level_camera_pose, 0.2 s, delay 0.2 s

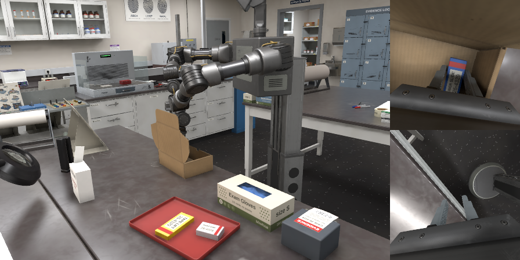R -130 450 1747, 0 100 0, 97 0 26, 34. L -120 562 1426, -20 97 -13, -56 0 83, 42. Base. Camera 582, -1 28 96, 100 4 0
R467612687500600500597500526034 L470640607480597487444500583042 B500500500

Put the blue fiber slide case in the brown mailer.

L471629607480597487444500583042
